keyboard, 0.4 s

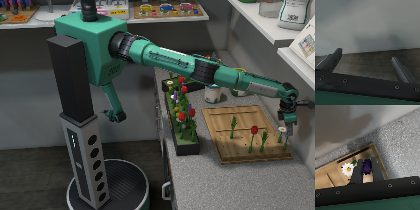R 593 883 1072, 25 97 -5, -18 -1 -98, 18. L -396 1353 1864, -54 44 72, 75 64 16, 110. Base. Camera 1939, -1 56 83, 100 2 0

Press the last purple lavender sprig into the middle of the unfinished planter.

R> a16 r44 w6 x18
